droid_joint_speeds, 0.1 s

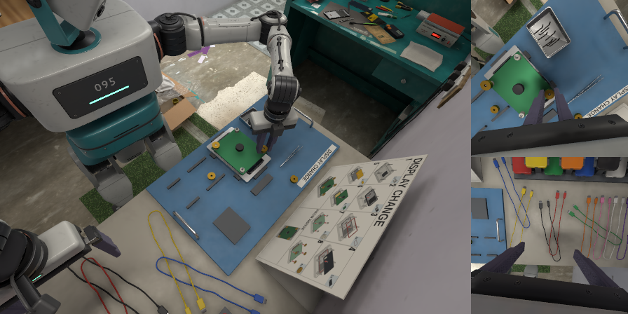R joints 110 47 -87 95 106 -106 51, 460 -241 1059, 0 0 -100, 0 -100 0, 128. L joints 89 67 -83 111 92 -96 -162, 419 322 925, 0 0 -100, 44 90 0, 25. Torso joints 328. Base. Camera 661 -81 1598, -35 39 -85, 65 76 8

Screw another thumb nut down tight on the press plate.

[0.00, -0.01, 0.00, -0.01, 0.00, 0.00, 0.00, 0.00, 0.00, 0.00, 0.01, -0.01, 0.00, 0.00, -0.09, 0.69, -0.002, 0.000, 0.000, 0.00]
